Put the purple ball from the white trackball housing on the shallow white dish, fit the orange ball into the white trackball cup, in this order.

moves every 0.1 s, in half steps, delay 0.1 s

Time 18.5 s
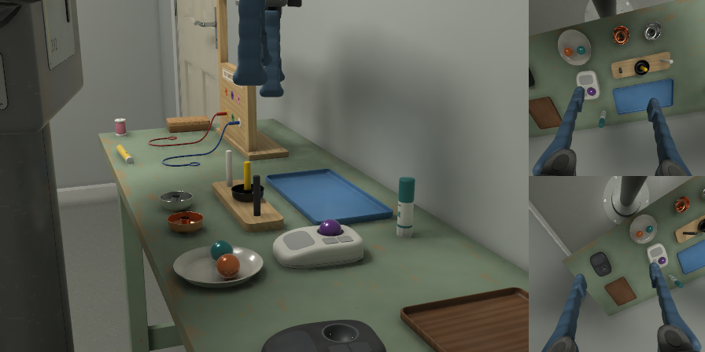C516 R496526440500600500504500600124e481485362 L503544519500600500504500600124e483482600

hold
R502502505500502500500 L500498506
R507506514500506500487 L498496514
R517514533500514500500 L496492531
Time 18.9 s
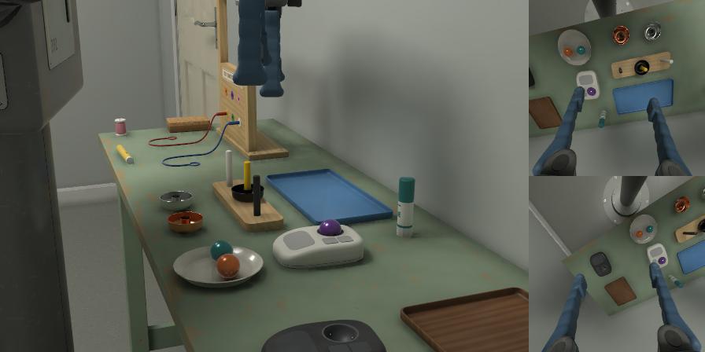C516 R496526440500600500505500600124e481485362 L503544519500600500504500600124e483482600

R528524554500524500473 L497488546
R538536576500532500500 L496486559
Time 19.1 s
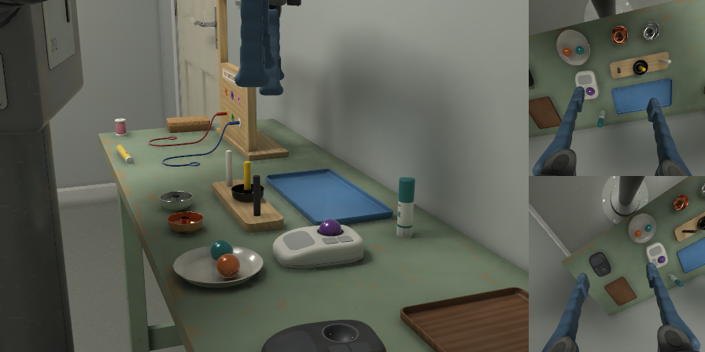C516 R498527442500600500508500600111e483485363 L502543521500600500504500600124e481482602

R546546594500540500482 L496484563
R549556602500546500500 L495486556
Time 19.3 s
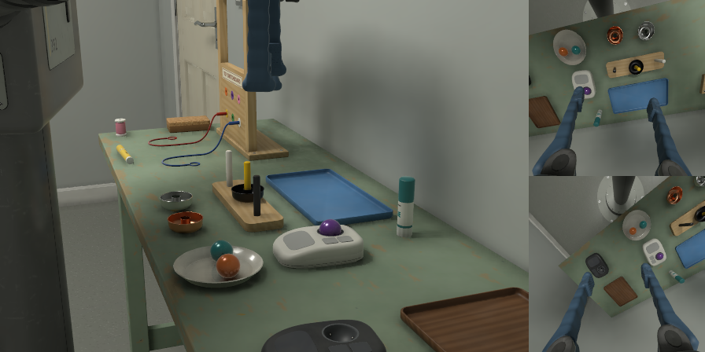C516 R501529448500600500516500599095e488486369 L502542526500600500504500600124e478481606

R552562605501548498481 L495490543
R551568603501548498500e559554595 L497494529
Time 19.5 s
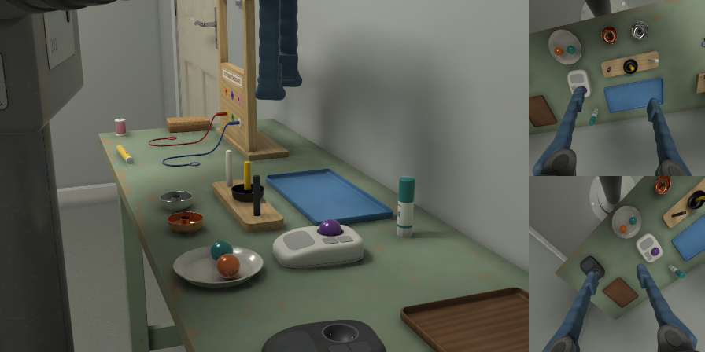C516 R505534456499600499529501596078e494489377 L502541531500600500504500600124e474481610

R550572600501548498485e551560594
R547580597501548498500
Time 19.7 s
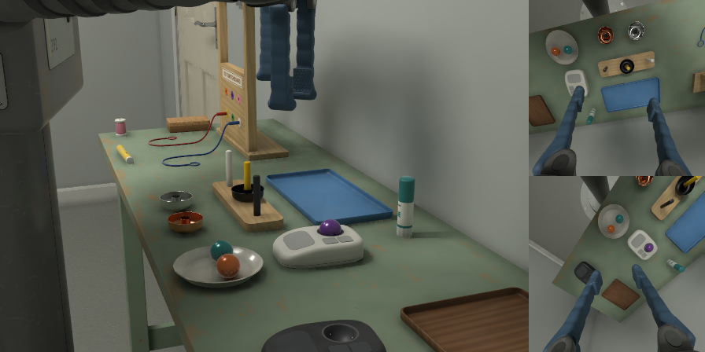C516 R509540465499600499542501591061e500493385 L501540534500600500504500600124e472481612

R547586592501548496500
R542596584501548496500
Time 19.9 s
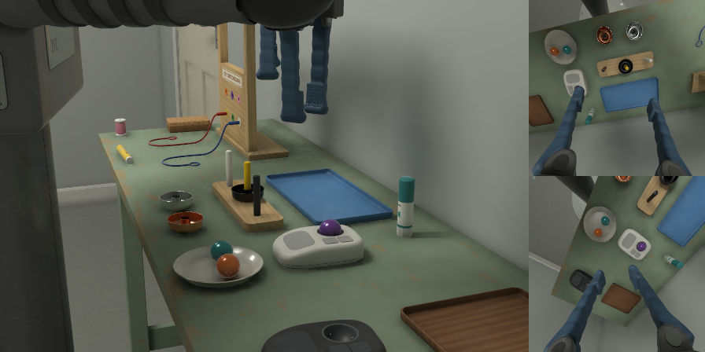C516 R513546474499600499555501584048e504498393 L501540535500600500504500600124e472480613

R538602576503550497500
R534610565503550499500e506590561
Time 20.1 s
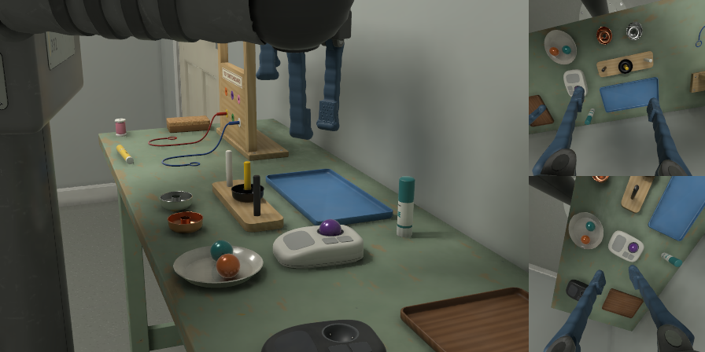C516 R517554481499600499566501575048e506503400 L501540535500600500504500600124e472480613

R528618554503548499500e497594550
R520616541501544498500e491582537
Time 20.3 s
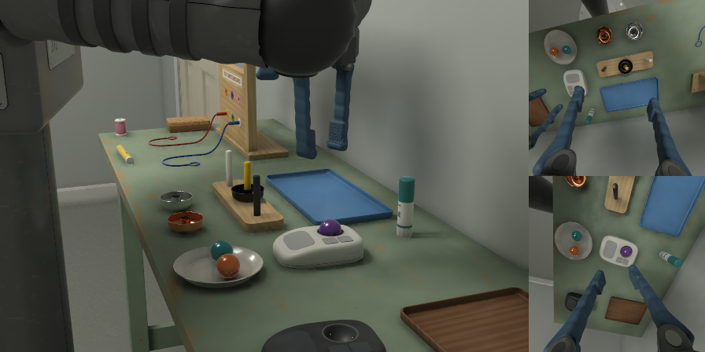C516 R520563487499600500577501564048e507510406 L501540535500600500504500600124e472480613

R513608527501536496500e491562522
R507586514501526496500
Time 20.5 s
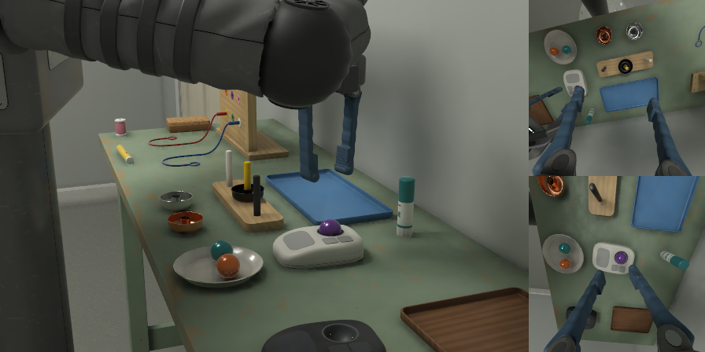C516 R522573491499600500585501553048e507518410 L501540535500600500504500600124e472480612

R504562506
R502538501
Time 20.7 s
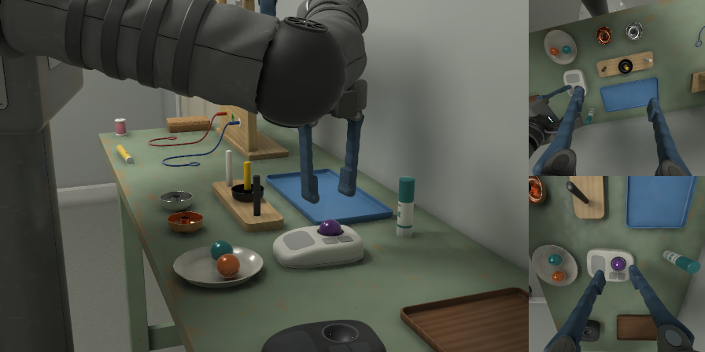C516 R523581493500600500589501545048e506522412 L501540535500600500504500600124e472480612

hold
hold
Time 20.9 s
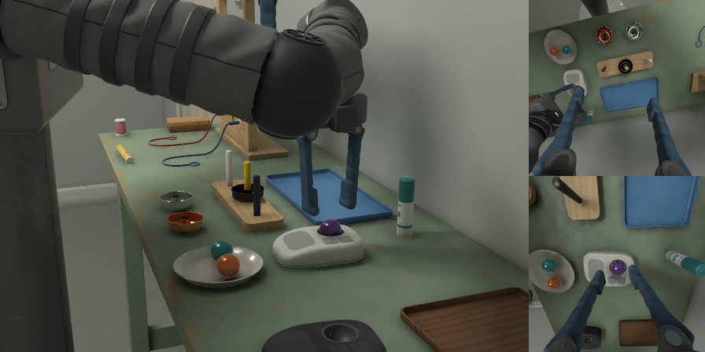C516 R523585493500600500590500543048e505524412 L501540535500600500504500600124e472480613

hold
R500502500
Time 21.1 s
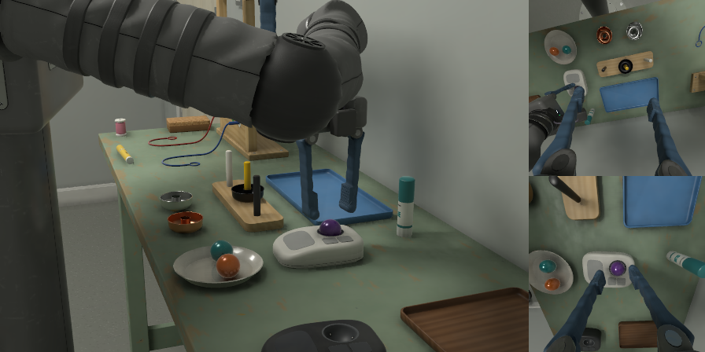C516 R523586493500600500590500543048e505525412 L501540535500600500504500600124e472480613

R502512501
R503526499e499504502
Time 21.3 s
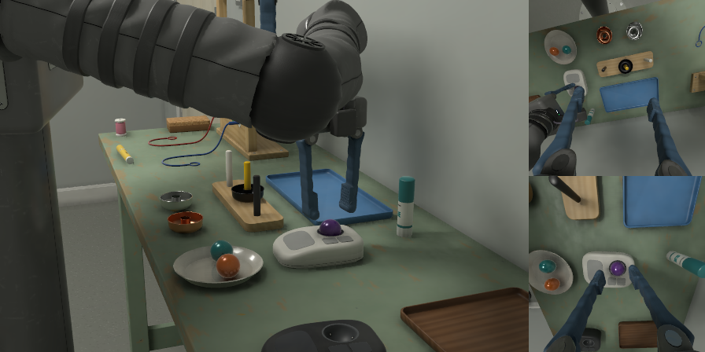C516 R523586493500600500590500543048e505525412 L501540535500600500504500600124e472480613

R503536499e500500500
R503536499
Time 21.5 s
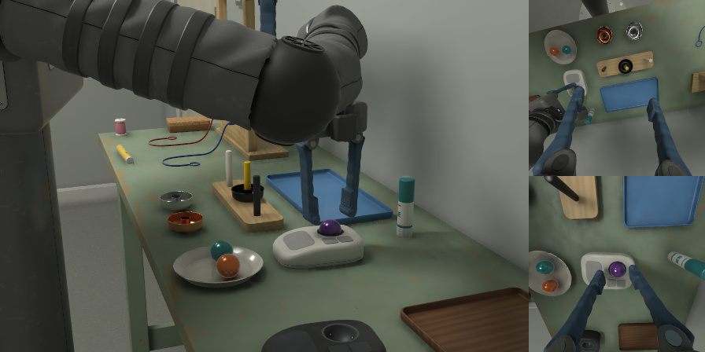C516 R523589493500600500590500543048e505526412 L501540535500600500504500600124e472480613

R503530499
R502520501
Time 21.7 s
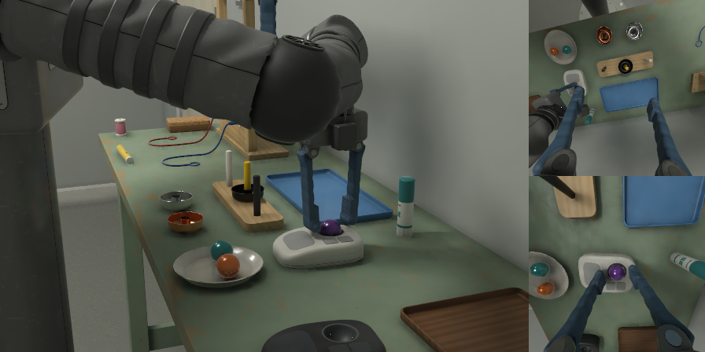C516 R524592493500600500590500543048e505525412 L501540535500600500504500600124e472480613

R502510501
R500504500
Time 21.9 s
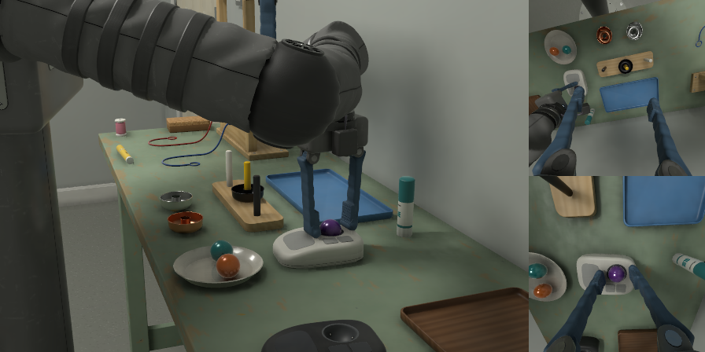C516 R524593493500600500590500543048e505526412 L501540535500600500504500600124e472480613

R500504500500500500490
R500504500500500500490
R500504500500500500490
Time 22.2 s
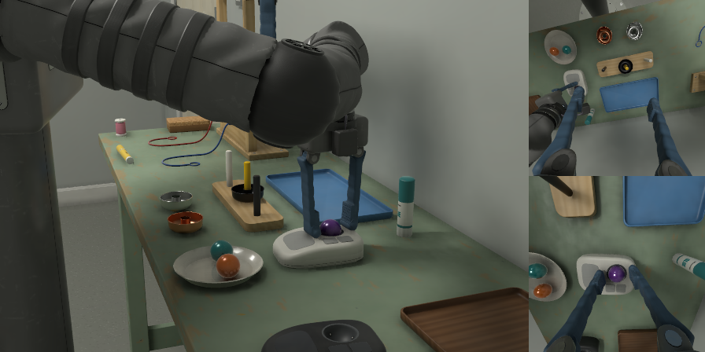C516 R524593493500600500590500543048e505526412 L501540535500600500504500600124e472480613

R500504500500500500482
hold
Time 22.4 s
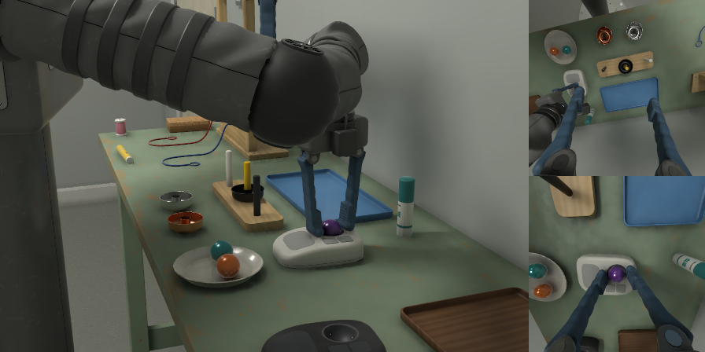C516 R524593493500600500590500543038e505526412 L501540535500600500504500600124e472480613

hold
hold
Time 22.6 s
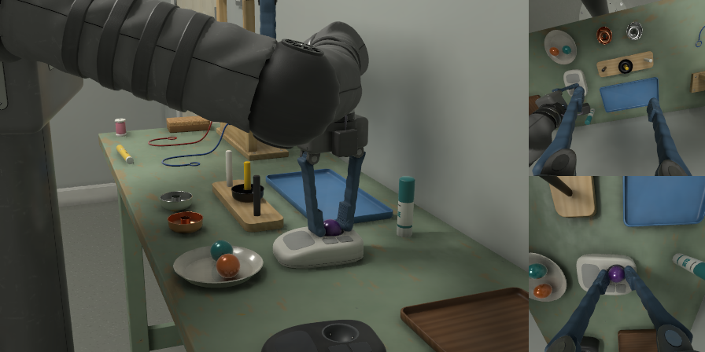C516 R524594493500600500590500543031e505526412 L501540535500600500504500600124e472480613

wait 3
R500494500
R496482499500498500500
R487464495500486500500
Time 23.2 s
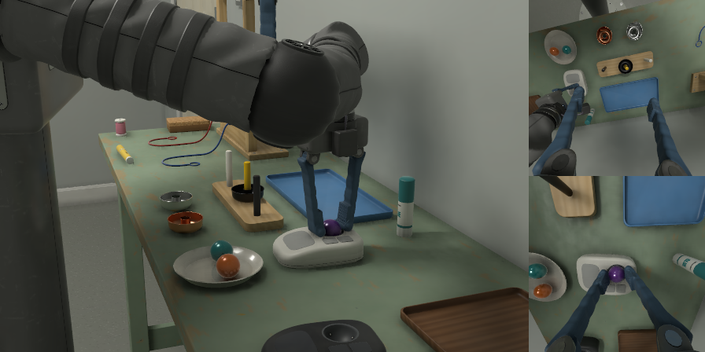C516 R524593493500600500590500543031e505526412 L501540535500600500504500600124e472480613

R476450490500474500500
R463448485500462500500
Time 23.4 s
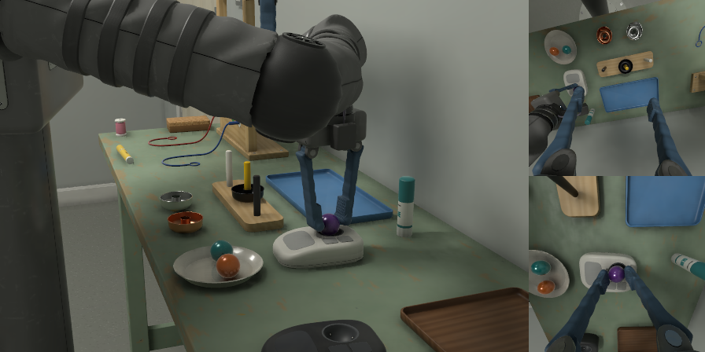C516 R523590492500600500588500547031e505525411 L501540535500600500504500600124e472480613

R451452482500456500500
R441462476499454502500
